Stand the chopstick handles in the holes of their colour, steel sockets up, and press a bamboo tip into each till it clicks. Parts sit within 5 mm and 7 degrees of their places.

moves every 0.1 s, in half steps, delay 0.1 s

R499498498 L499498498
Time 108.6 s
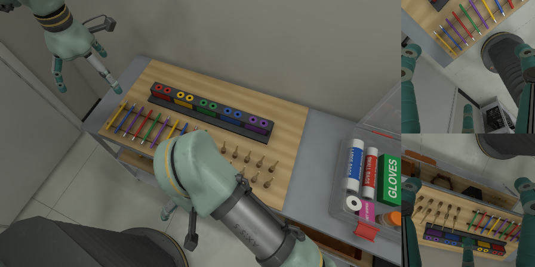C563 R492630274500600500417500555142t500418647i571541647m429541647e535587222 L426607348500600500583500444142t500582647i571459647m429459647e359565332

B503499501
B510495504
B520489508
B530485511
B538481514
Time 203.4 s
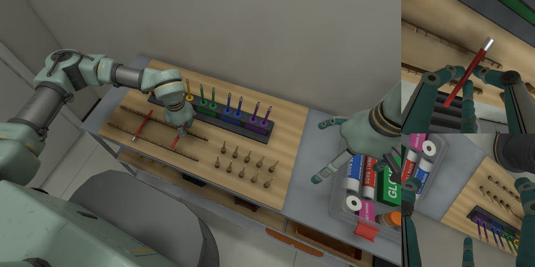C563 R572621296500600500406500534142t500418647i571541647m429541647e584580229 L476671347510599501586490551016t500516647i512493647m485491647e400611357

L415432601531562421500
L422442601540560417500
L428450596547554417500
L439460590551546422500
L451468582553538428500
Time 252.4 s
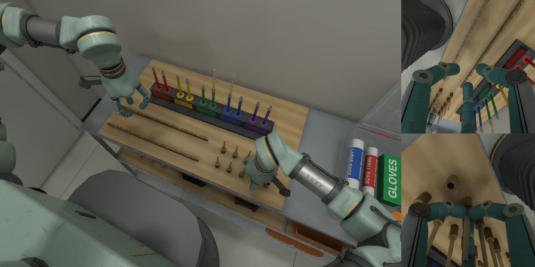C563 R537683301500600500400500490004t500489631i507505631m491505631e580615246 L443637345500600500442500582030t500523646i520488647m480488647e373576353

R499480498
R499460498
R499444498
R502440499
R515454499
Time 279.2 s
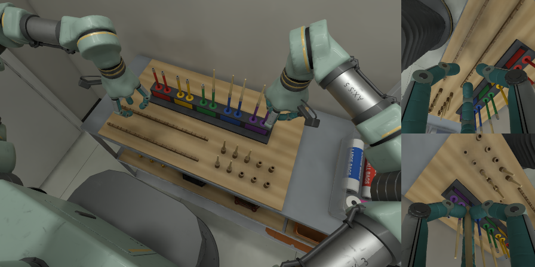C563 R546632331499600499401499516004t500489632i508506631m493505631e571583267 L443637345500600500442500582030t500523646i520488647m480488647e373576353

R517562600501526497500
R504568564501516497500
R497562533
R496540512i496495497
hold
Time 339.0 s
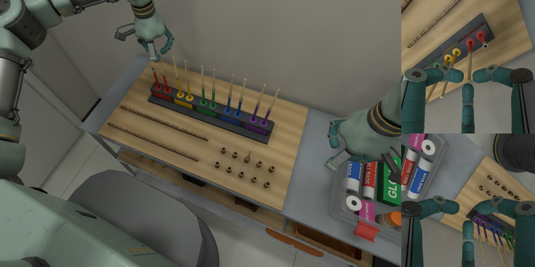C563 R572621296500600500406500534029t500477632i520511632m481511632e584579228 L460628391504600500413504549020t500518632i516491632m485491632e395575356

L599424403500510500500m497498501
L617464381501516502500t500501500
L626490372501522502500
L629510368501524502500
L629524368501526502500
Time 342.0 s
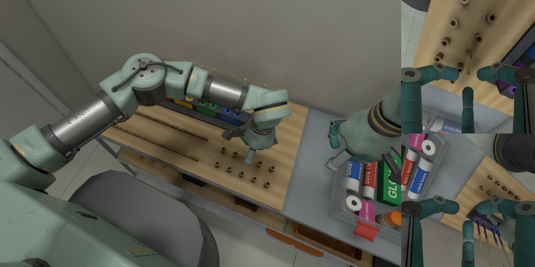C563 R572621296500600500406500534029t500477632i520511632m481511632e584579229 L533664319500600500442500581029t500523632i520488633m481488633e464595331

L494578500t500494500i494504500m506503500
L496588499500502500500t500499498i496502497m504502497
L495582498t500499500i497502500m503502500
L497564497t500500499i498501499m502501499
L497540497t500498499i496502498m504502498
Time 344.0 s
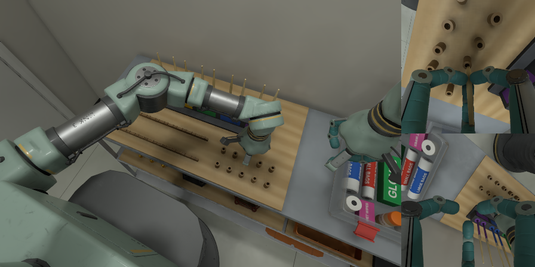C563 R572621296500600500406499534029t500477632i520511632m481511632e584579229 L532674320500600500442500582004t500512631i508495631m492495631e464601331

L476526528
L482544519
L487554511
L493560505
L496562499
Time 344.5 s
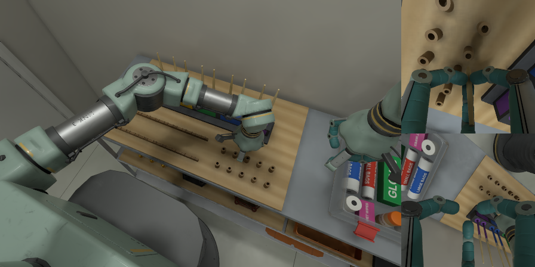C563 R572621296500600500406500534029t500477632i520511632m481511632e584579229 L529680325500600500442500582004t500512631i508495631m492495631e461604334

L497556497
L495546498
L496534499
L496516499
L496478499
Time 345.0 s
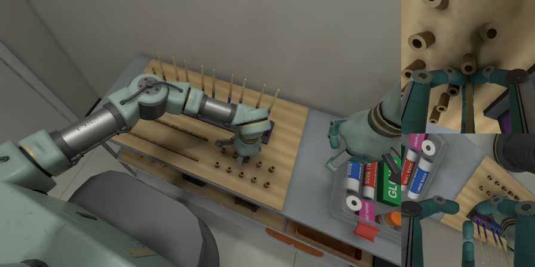C563 R572621296500600500406500534029t500477632i520511632m481511632e584579229 L529689325500600500442500582004t500512631i508495630m492495630e461611332

L496438499
L496388501
L492348503
L477328508500498500500
L459324517
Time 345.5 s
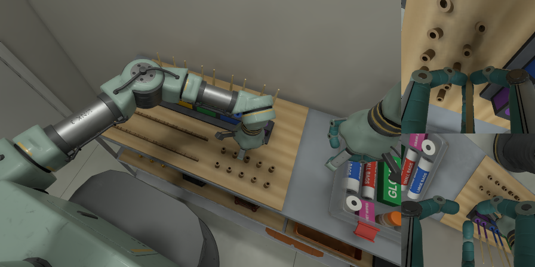C563 R572622296500600500406499534029t500477632i520511632m481511632e584579229 L529673325500600500442500582004t500512631i508495631m493495631e460602335

L437332531500496500500
L414344546500494500500
L394360560500490500500
L380376567498488501500
L368396575498488501500
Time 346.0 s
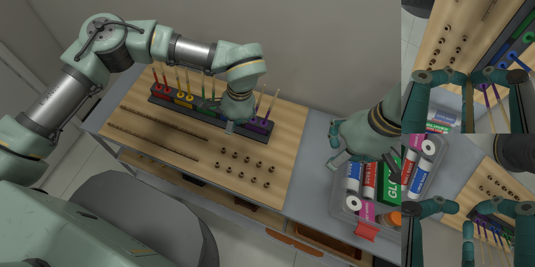C563 R572621296500600500406499534029t500477632i520511632m481511632e584579229 L515642333501600501439500579004t500512631i508495631m493495631e447580343

L360412583499486503500
L354426591501486502500
L352438596501484502500
L351452601500484500500
L351462605500484500500
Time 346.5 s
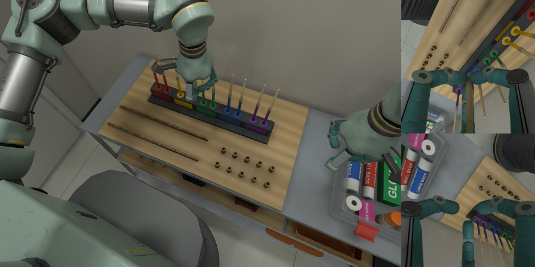C563 R572621296500600500406499534029t500477632i520511632m481511632e584579229 L488626351500600500432500573004t500512631i508495631m493495631e420568352

L353472611500484500500
L357482616498482501500t500496497i496505497m504503498
L361494622500480500500
L370508628501478502500
L388534632501474502500
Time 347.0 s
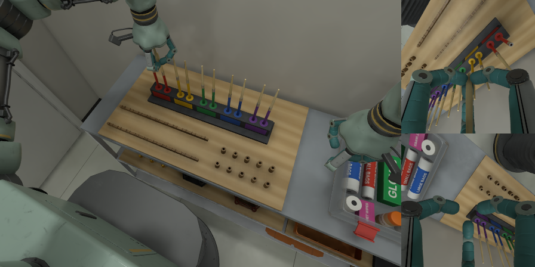C563 R572621296500600500406500534029t500477632i520511632m481511632e584579229 L461622374501600500423501564004t500512631i508495631m493495631e394566354

L414560631501470502500
L453588604501474502500
L485604569501480502500
L504596535
L509576514502494499500
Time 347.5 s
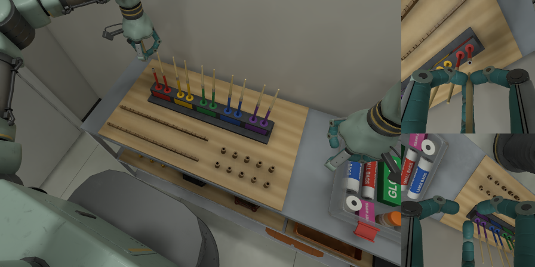C563 R572621297500600500406500534029t500477632i520511632m481511632e584579229 L448636395500600499414500551004t500512631i508495631m493495631e389574356

L505546502
hold
hold
hold
hold
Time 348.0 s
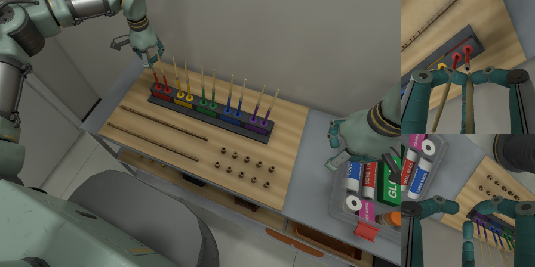C563 R572621296500600500406500534029t500477632i520511632m481511632e584579228 L449644396500600500413500549004t500512631i508495631m493495631e390580357

hold
L499498496
hold
L499500496
L501504496497500499500
L502510495
L502514495
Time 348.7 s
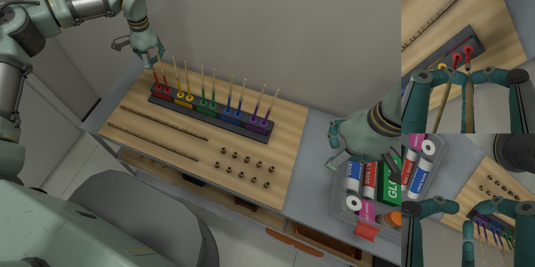C563 R572621296500600500406500534029t500477632i520511632m481511632e584579229 L450645396500600499413501549004t500512631i508495631m493495631e390581357

L501514497
L499514498t500495497m503504497
L497512499
L497514499
L497510499
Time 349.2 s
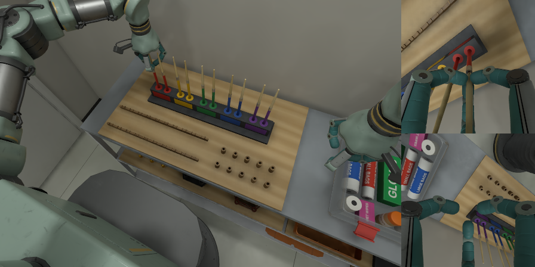C563 R572621296500600500406500534029t500477632i520511632m481511632e584579229 L450648396501600499413501549004t500512631i508495631m493496631e391583357

L497506497
L497504497
hold
hold
hold
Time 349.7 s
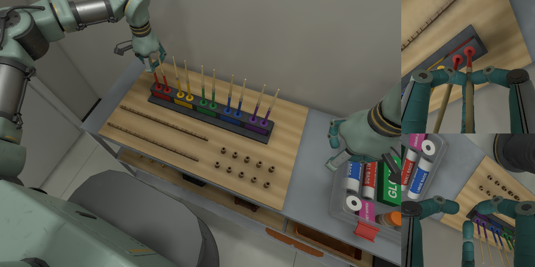C563 R572621296500600500406500534029t500477632i520511632m481511632e584579229 L450649396501600499413501549004t500512631i508495631m493496631e390583357

hold
L497510499
L497520499
L497528499
L497532499
L496532499
L496524499
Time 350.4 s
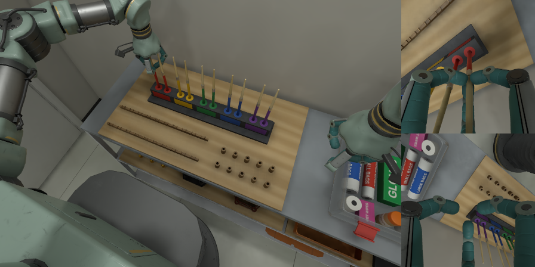C563 R572621296500600501406499534029t500477632i520511632m481511632e584579229 L450651396501600499413501549004t500512631i508495631m492496631e391585358

L493512498t500496499i495503497m505503497
L493498498
L494488500
L496482499
L497482497
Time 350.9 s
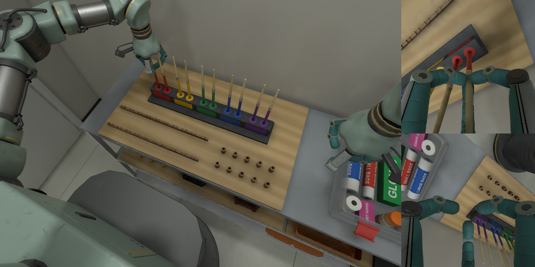C563 R572622296500600500406500534029t500477632i520511632m481511632e584579229 L450651396501600499413501549004t500512631i508495631m493495631e391585358

L496486495
L498498494
L499508496
hold
hold
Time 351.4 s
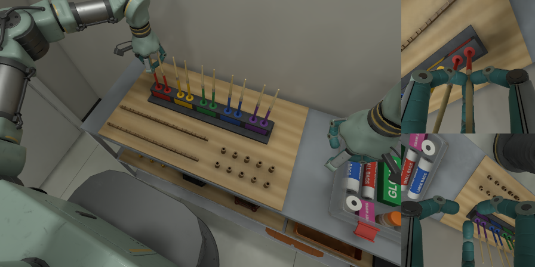C563 R572621296500600501406500534029t500477632i520511632m481511632e584579228 L450650395501600499413501549004t500512632i508495631m493495631e390584358

hold
hold
L497498497
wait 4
L499500498
hold
hold
L499498498t500498498i498502498m502502498
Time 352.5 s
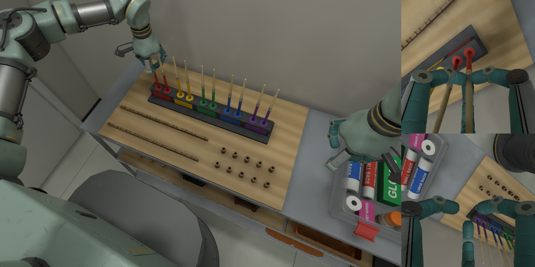C563 R572621296500600500406500534029t500477632i520511632m481511632e584579229 L450651396501600499413501549004t500512632i508495631m493495631e390585358

L499492498t500500501i499500500m501500500
L497472499t500502500i501499500m499499500
L497442499t500503500i502499500m497499500
L497400497t500504499i504498499m496498499
L496366495t500508500i508496500m492495500
L483348489t500507501i509495501m491495501
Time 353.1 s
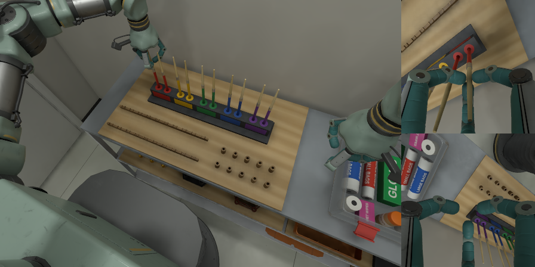C563 R572621297500600500406500534029t500477632i520511632m481511632e584579229 L450642396501600499413501549011t500516632i511493631m489494631e391581357

L462348484t500505501i508496501m492496501
L421384469m495498501
L383428457t500501500
L365470451503500501500t500501500
L370494453
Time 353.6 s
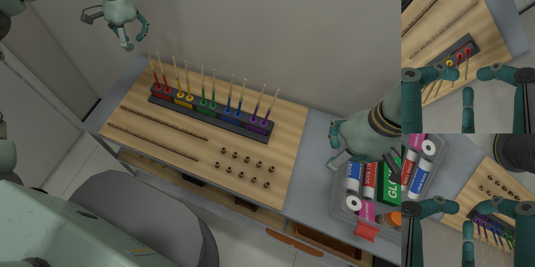C563 R572622296500600500406499534029t500477632i520511632m481511632e584579229 L438619391501600499413501549029t500522632i520489632m481489632e382566352

L397502463
L426504472
L458500483
hold
L494498494
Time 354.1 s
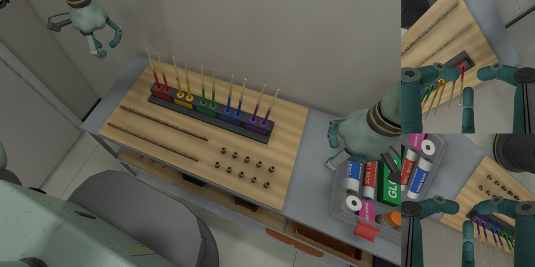C563 R572621296500600500406500534029t500477632i520511632m481511632e584579229 L421619385500600500413500549029t500523632i520489632m481489632e362567346

hold
hold
hold
hold
hold
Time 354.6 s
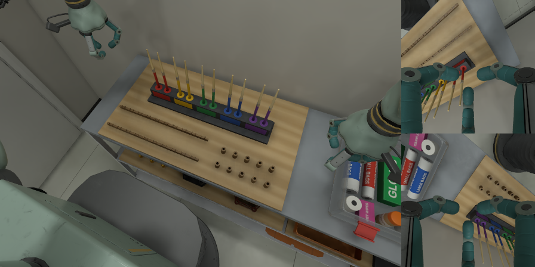C563 R572621296500600500406500534029t500477632i520511632m481511632e584579229 L421619385500600500413500549030t500523632i520489632m481489632e362567346

hold
hold
hold
hold
hold
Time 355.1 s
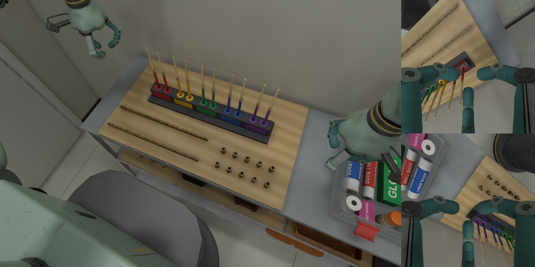C563 R572621296500600500406500534029t500477632i520511632m481511632e584579229 L421619385500600500413500549030t500523632i520489632m481489632e362567346

done
